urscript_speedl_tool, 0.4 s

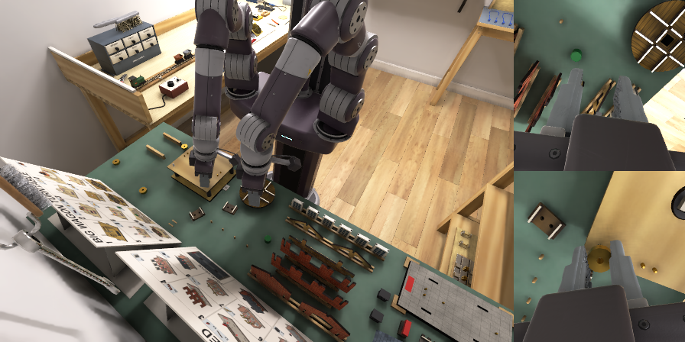R -161 649 499, -16 99 0, 3 1 100, 23. L 2 566 383, 0 100 0, 21 0 98, 34. Base. Camera 1508, 1 77 64, 100 -1 0

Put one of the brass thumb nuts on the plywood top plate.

speedl(in_tool([-0.002, -0.001, 0.027, 0.00, 0.00, 0.00]), a=5) # right
rq_move(219) # right
speedl(in_tool([0.000, 0.000, 0.000, 0.00, 0.00, 0.00]), a=5) # left
rq_move(163) # left
set_base([0.000, 0.000, 0.000])
